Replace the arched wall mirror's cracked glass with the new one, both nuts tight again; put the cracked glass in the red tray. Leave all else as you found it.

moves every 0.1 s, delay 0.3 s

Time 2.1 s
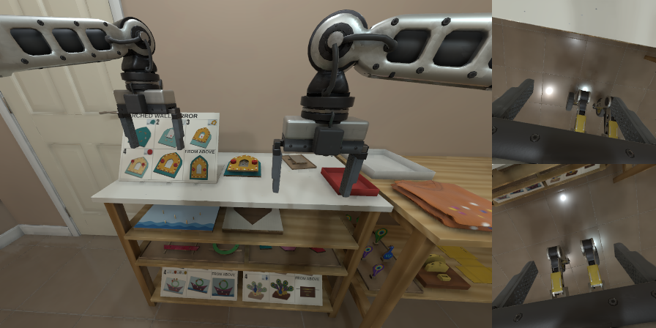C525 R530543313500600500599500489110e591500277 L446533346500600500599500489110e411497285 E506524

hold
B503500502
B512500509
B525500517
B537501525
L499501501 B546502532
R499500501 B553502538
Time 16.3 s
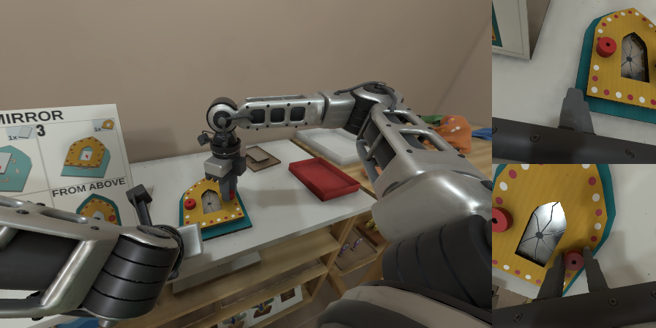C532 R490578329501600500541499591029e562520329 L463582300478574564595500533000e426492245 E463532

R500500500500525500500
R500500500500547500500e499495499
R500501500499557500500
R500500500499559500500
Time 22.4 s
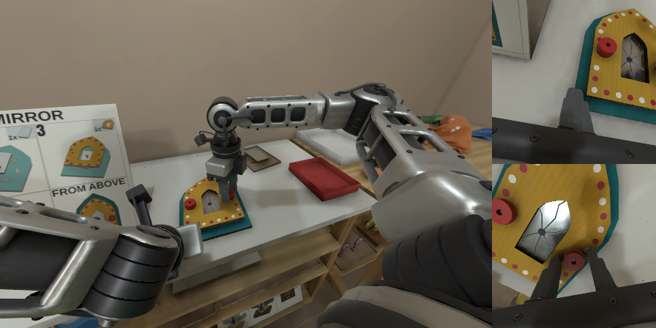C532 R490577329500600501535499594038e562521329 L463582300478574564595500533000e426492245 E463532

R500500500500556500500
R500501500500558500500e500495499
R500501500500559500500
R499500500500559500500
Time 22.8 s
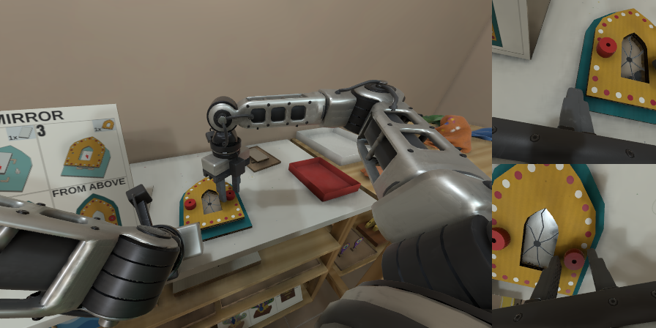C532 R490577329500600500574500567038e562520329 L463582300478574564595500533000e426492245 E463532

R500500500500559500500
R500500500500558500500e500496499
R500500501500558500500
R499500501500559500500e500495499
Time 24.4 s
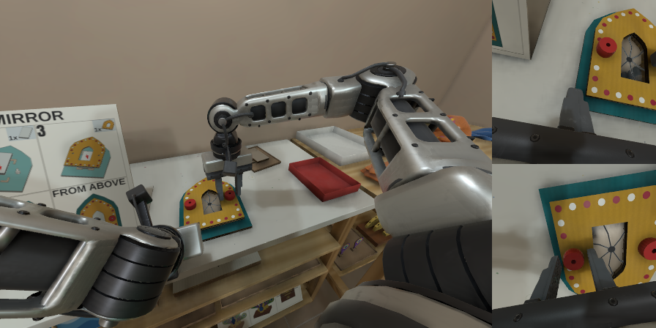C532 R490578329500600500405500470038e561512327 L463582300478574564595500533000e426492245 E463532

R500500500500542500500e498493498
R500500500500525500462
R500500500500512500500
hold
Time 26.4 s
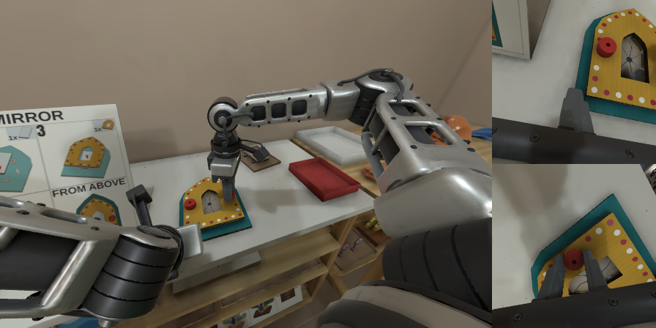C532 R490577329500600499499499400027e562515328 L463582300478574564595500533000e426492245 E463532

R500500500500442500500e501503501
R500500500500442501500
R499500500500441501500
R499500501500441500500e500503501
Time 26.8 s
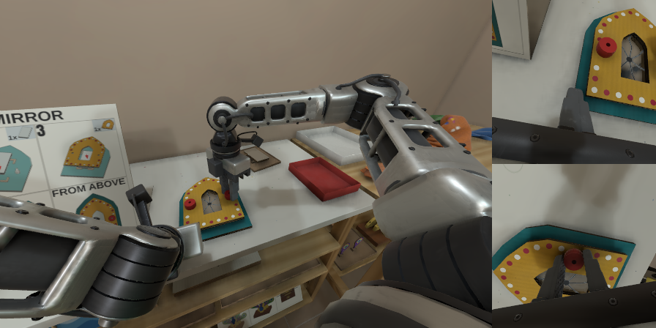C532 R490577329501600500577499436027e561517328 L463582300478574564595500533000e426492245 E463532

R499500500500441500500
R500500500500441501500
R500500500500441501500e501503500
R500500500500443500500
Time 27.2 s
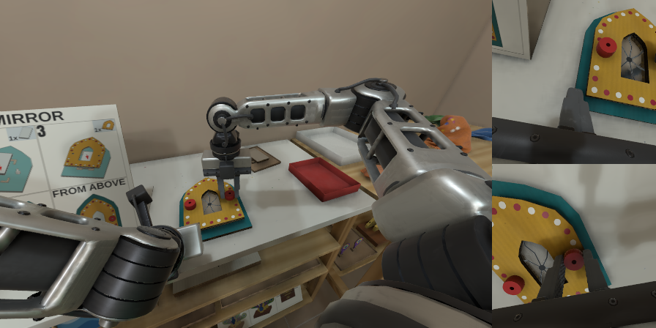C532 R490578329501600500598499520027e561519329 L463582300478574564595500533000e426492245 E463532

R500500500500454500500
R500500500499467500511
R500500500500482500500
R500501501500494500500
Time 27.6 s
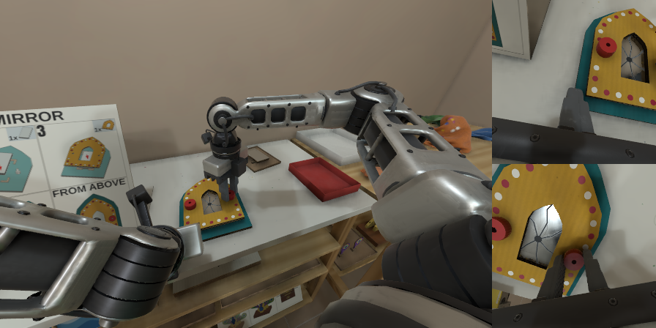C532 R490577329500600501549499587027e562520329 L463582300478574564595500533000e426492245 E463532

hold
R500500500500504500500
R500500500500525500500e500496499
R500500500500547500500
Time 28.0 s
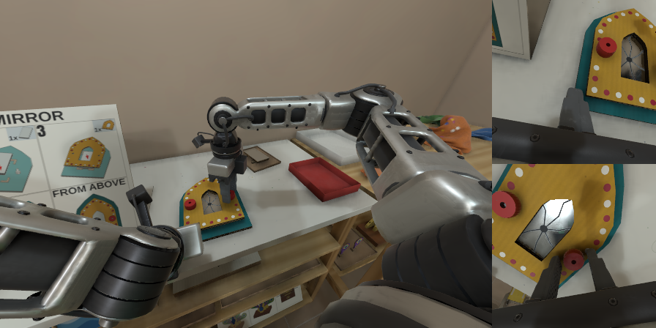C532 R490577330500600500527500596038e562521329 L463582300478574564595500533000e426492245 E463532

R500500500500557500500
R500500500500559500500e500495499
R500500500500559500500
R499500501500559500500
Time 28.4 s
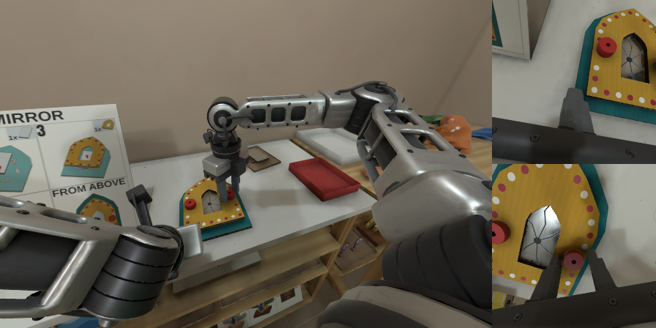C532 R490577329500600500568500573038e562520329 L463582300478574564595500533000e426492245 E463532

R499501501500558500500e500495499
R500501500500558500500
R500500500500559500500
R500500500500559500500e500496499
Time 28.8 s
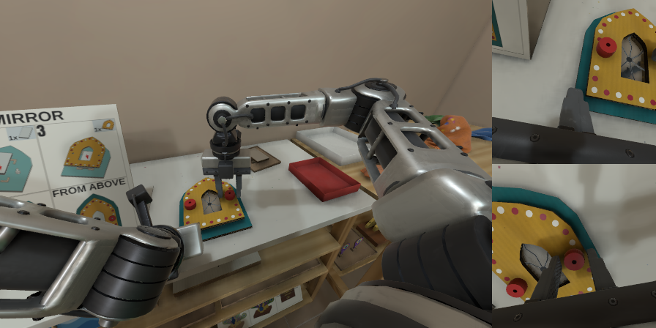C532 R490577330501600500600499492038e562519329 L463582300478574564595500533000e426492245 E463532

R500500500500559500500
R500500500500558500500
R500500500500558500500e500494498
R500500500500559500500
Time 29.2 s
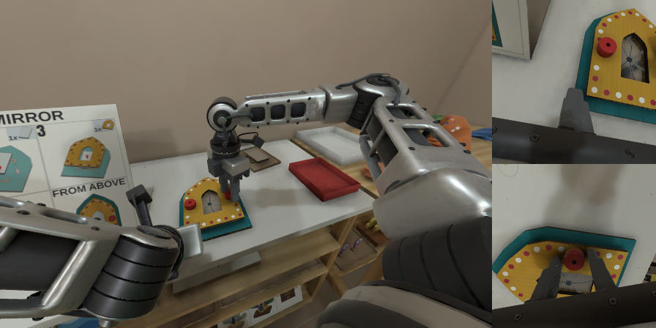C532 R490577329500600500556499417038e561517328 L463582300478574564595500533000e426492245 E463532

R500500500500559500500
R500501501500559500500e500493498
R500501501500559500500
R499500500501558500500
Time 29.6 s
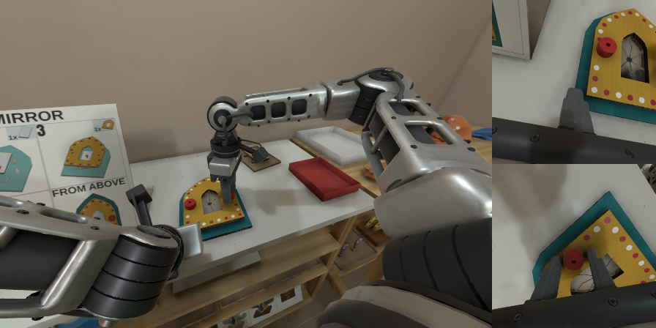C532 R490577329500600499471499404038e561515328 L463582300478574564595500533000e426492245 E463532

R500500500500558500500
R500500500500559500500e499493498
R500500500500559500500
R499500500500556500500
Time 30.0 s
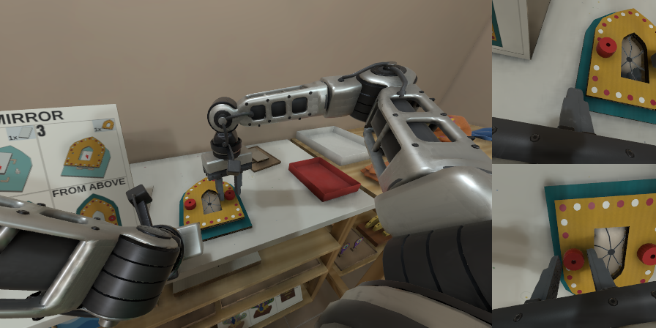C532 R490577329500600500407500463038e561512327 L463582300478574564595500533000e426492245 E463532

R500500500500546500500
R500500500500534500462e498494498
R500500500499518500500
R500500501500506500500
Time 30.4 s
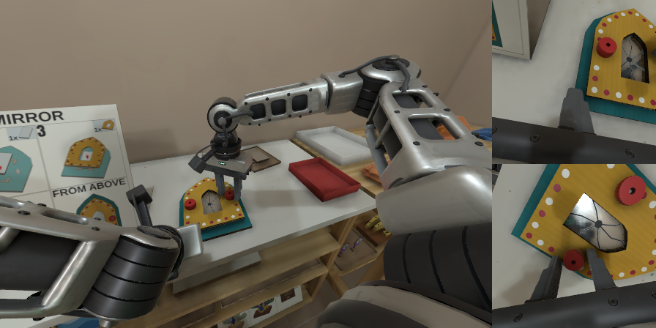C532 R490577329500600501411499546038e561510326 L463582300478574564595500533000e426492245 E463532

R500500501500501500500
hold
hold
R500500500500475500500
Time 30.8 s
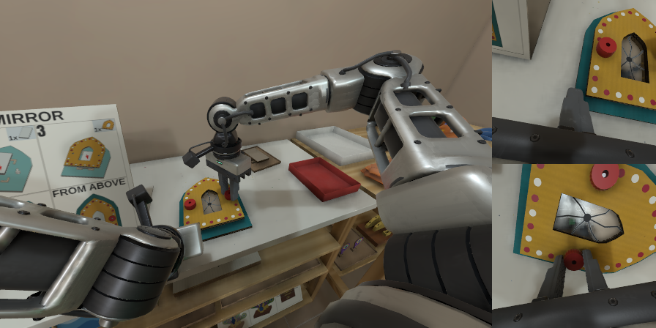C532 R490577329500600500424500565026e561508326 L463582300478574564595500533000e426492245 E463532

R500500500500450500500
R500500500500442500500e501506502
R500500500500442500500
R500500500500441500500
R500500500500441500500e501504501
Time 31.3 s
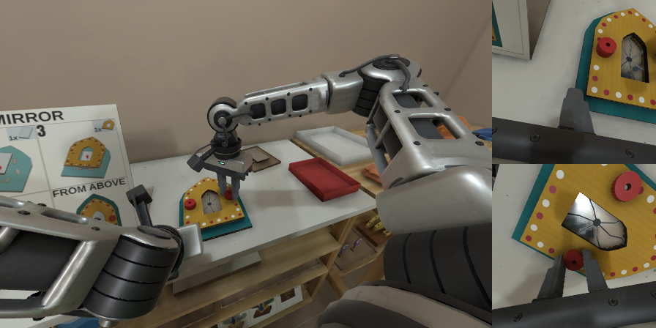C532 R490577329500600500406500533026e561510326 L463582300478574564595500533000e426492245 E463532

R500500500500441500500
R500500500500441500500
R500500500500441500500
R500500500500441500500e500503501
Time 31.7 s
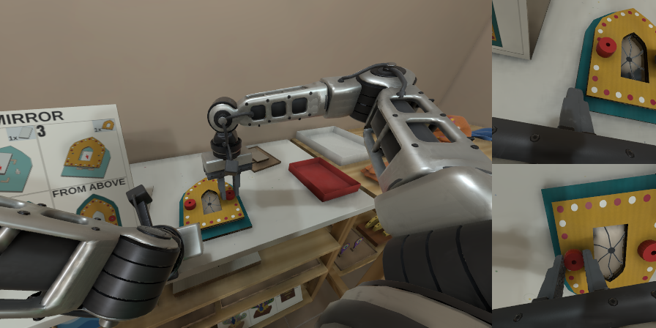C532 R490577329500600500415500448026e561513327 L463582300478574564595500533000e426492245 E463532

R499500500500442500500
R499500500500442500500
R500500500500441500500e501504501
R500500500500441501500
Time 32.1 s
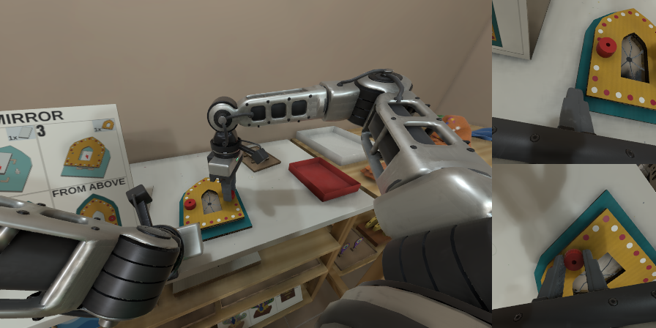C532 R490577329500600500488500401026e562515328 L463582300478574564595500533000e426492245 E463532

R499500500500441500500
R499500500500441500500e500503501
R500500500500441500500
R500500500500441500500
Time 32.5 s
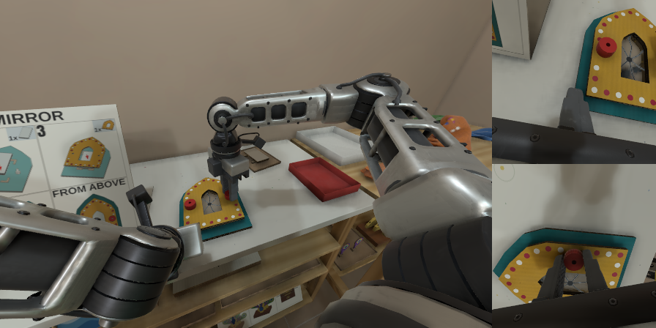C532 R490577329500600500569500428026e562517328 L463582300478574564595500533000e426492245 E463532

R500500500499442500500e502502500
R500500500500442500500
R500500500500441500500
R500500500499443500500
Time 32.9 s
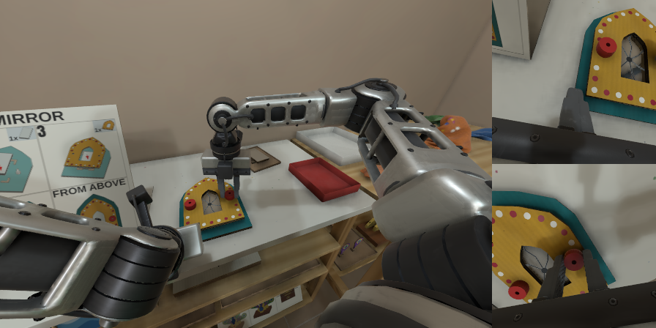C532 R490577329501600500600499510026e562519329 L463582300478574564595500533000e426492245 E463532

R500500500500456500500
R500500500500471500512e500499500
R500500500500485500500
hold
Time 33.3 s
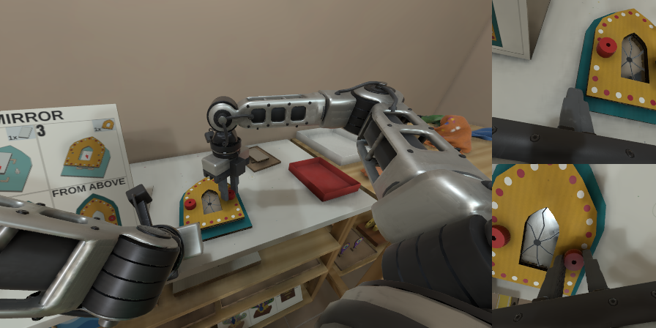C532 R490577329500600500556500583026e562521329 L463582300478574564595500533000e426492245 E463532

hold
R500500501499505500500
R500500501499525500500
R500500500500547500500
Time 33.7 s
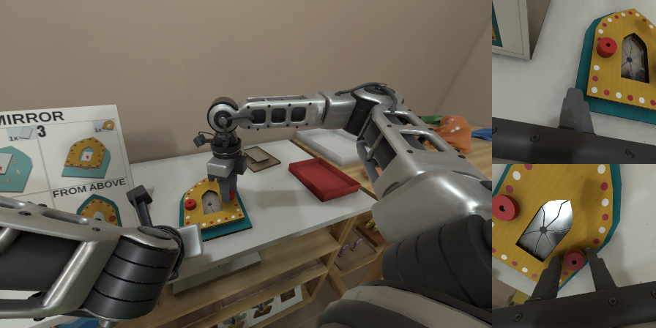C532 R490577329500600501531499595038e562521329 L463582300478574564595500533000e426493245 E463532

R500500500500557500500e499496499
R500500500500558500500
R499500500500559500500
R499501500500559500500e499494499
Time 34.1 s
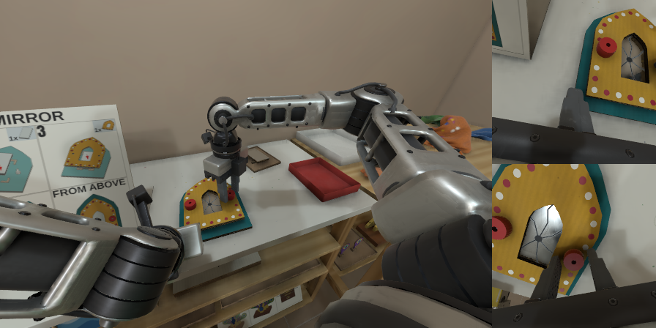C532 R490577329500600500564500577038e562521329 L463582300478574564595500533000e426492245 E463532

R500500501500559500500
R500500500500559500500
R500500500500558500500e500496499
R500500500500558500500
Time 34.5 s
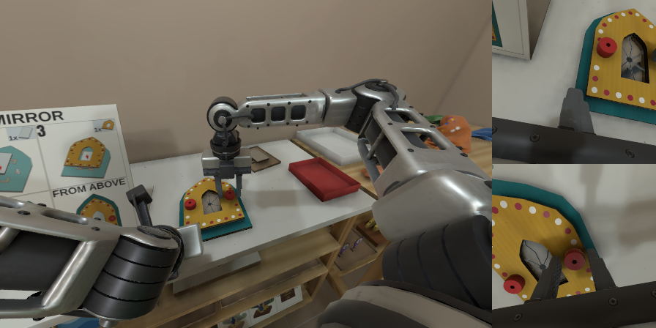C532 R490577329500600500600500498038e562519329 L463582300478574564595500533000e426492245 E463532

R500500500500559500500
R500501500500559500500e500494498
R499500500500558500500
R499500500500558500500
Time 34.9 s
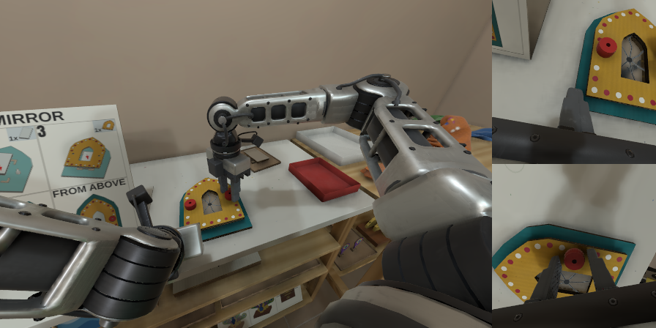C532 R490577329500600500562500421038e562517328 L463582300478574564595500533000e426492245 E463532

R500500501500559500500e500493498
R500500501500559500500
R500500500500559500500
R500501500500559500500
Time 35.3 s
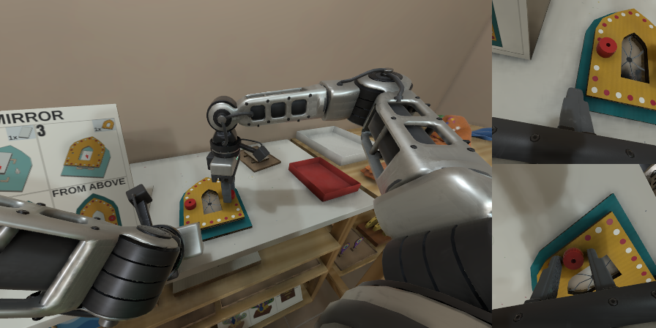C532 R490577329500600500477500403038e561515328 L463582300478574564595500533000e426492245 E463532

R500501500500558500500e499493498
R500500500500558500500
R500500500500559500500
R500500500500559500500
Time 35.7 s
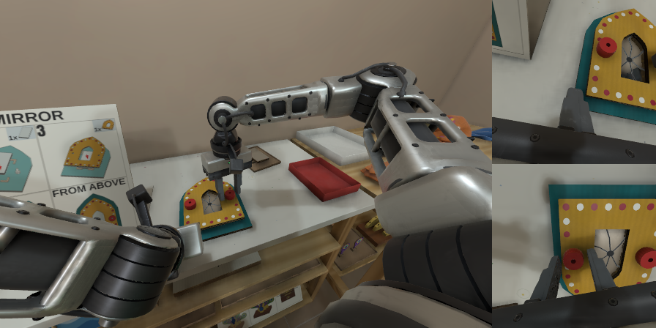C532 R490577329500600500410500457038e561512327 L463582300478574564595500533000e426492245 E463532

R500500500500558500500e498491497
R500500500500555500500
R500500501500542500500
R500500501499525500462
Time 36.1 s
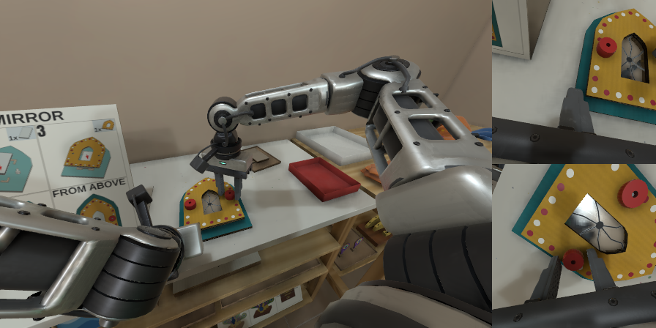C532 R490577329500600500410499544038e561510326 L463582300478574564595500533000e426492245 E463532

R500500500500511500500
R500500500500503500500
hold
R500500500500496500500
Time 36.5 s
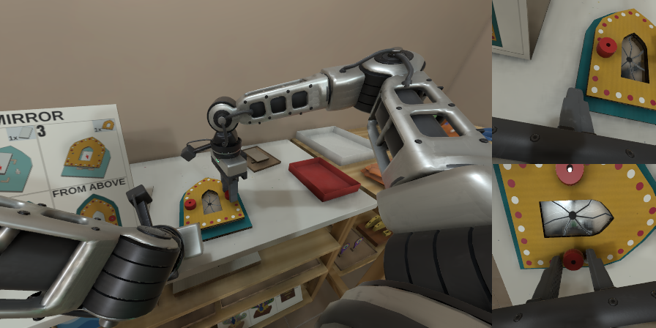C532 R490577329500600500453500588027e560507326 L463582300478574564595500533000e426492245 E463532

R499500500500476500500
R499500500500455500500
R500500500500446500500e501504501
R500500500500444500500
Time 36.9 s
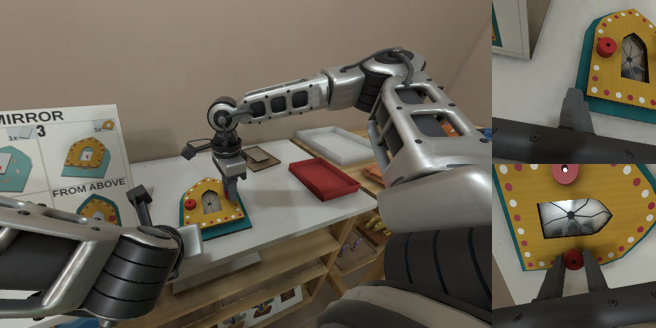C532 R490577329500600500454500589027e560507325 L463582300478574564595500533000e426492245 E463532

R500500500500444500500
R500500500500445500500
R500500500500444500500e501503501
R500500500500444500500
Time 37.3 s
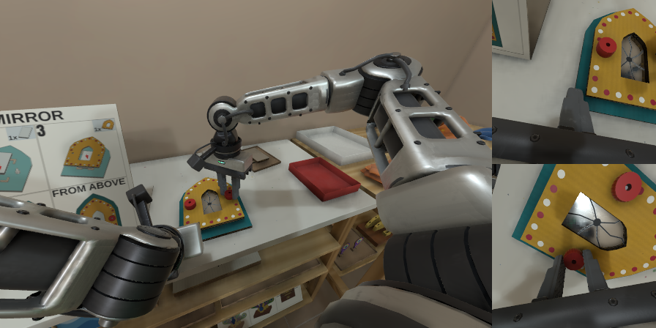C532 R490577329500600500405500532027e561510326 L463582300478574564595500533000e426492245 E463532

R500500500500444500500
R500500500500444500500
R499500500500444500500
R499500500500444500500e501503501
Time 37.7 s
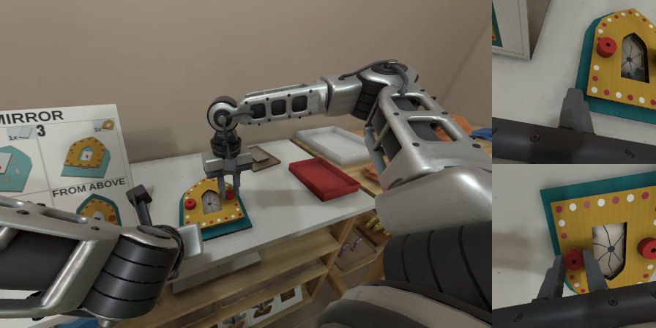C532 R490577329500600500413500451027e561512327 L463582300478574564595500533000e426492245 E463532

R500500500500444501500
R500500500500444500500
R500500500500445500500e500503501
R500500500500445500500
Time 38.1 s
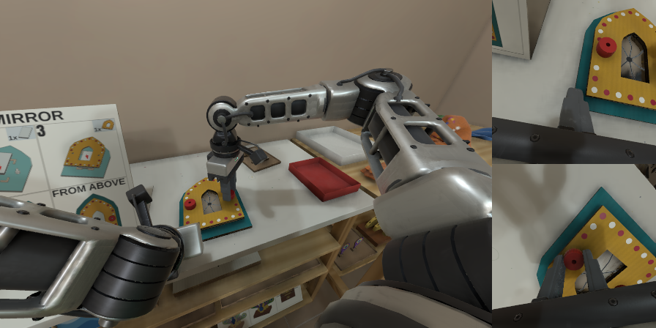C532 R490577329500600500480500402027e561515328 L463582300478574564595500533000e426492245 E463532

R500500500500444500500
R499500501500444500500e500504501
R499500501500444500500
R500500500500444500500
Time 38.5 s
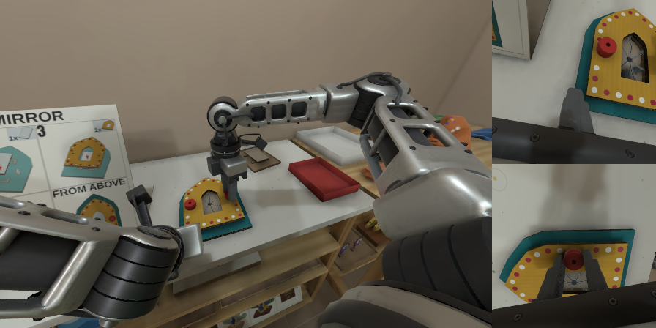C532 R490577329500600500560500420027e562517328 L463582300478574564595500533000e426492245 E463532

R500500500500444500500e502501500
R500500500500444500500
R500500500500444500500
R500499500500444500500
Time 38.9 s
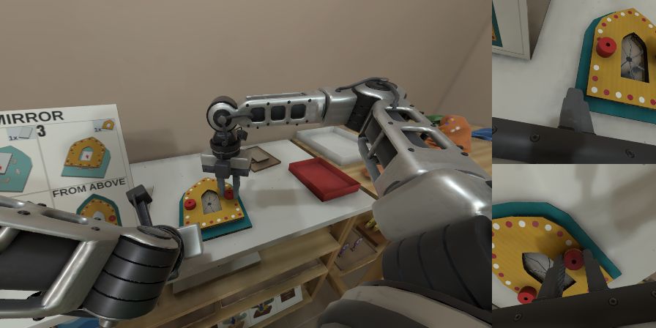C532 R490577329500600500600500493027e562519329 L463582300478574564595500533000e426492245 E463532

R500497500500444500500e500501500
R500495501500448500500
R500496501500468500500
R500499500500489500500
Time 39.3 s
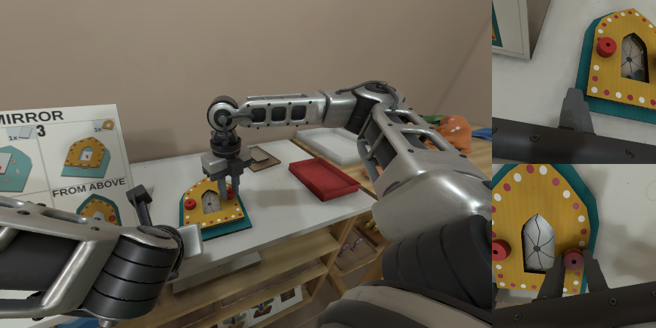C532 R490577329500600500571500570027e562520329 L463582300478574564595500533000e426492245 E463532

hold
hold
R503494501500507500500
R507489501500516500500
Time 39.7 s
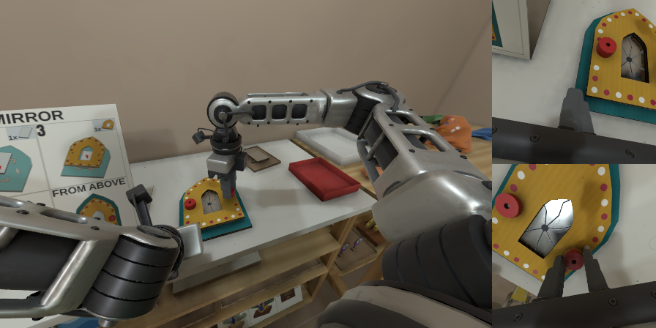C532 R490575329500600500529500596027e562520329 L463582300478574564595500533000e426492245 E463532

R514491501499530500500
R519497502499542500500e518498494
R521500503500547499500e521498493
R522500503500548499500
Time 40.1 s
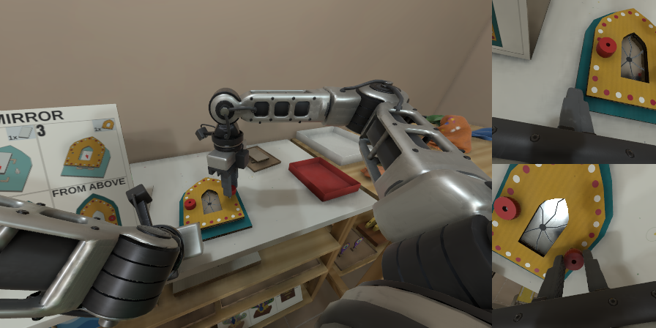C532 R491573330500600501540500592027e564520329 L463582300478574564595500533000e426492245 E463532

R522501503500548500500
R522501503500548500500
R521503502499548500500
R520507502499546500500e518505491
